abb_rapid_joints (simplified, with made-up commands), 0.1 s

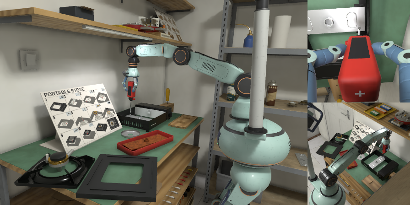R joints 2 60 29 0 84 32, 701 -23 216, 4 -1 -100, 83 -55 4, 41, tips 0 -29 144, 26 15 146, -22 14 145. Torso joints 314. Base. Camera -71 1145 443, 45 -87 -22, -88 -47 4
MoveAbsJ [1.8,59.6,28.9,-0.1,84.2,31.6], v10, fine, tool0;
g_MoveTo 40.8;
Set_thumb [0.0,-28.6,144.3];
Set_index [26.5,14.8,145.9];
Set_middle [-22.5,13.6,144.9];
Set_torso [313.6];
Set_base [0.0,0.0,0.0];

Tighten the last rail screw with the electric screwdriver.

MoveAbsJ [1.9,59.5,30.3,-0.1,82.9,31.5], v60, fine, tool0;
g_MoveTo 25.8;
Set_thumb [1.0,1.4,128.3];
Set_index [-11.4,-12.3,115.9];
Set_middle [3.2,-1.1,130.6];
Set_base [0.0,-0.1,0.0];
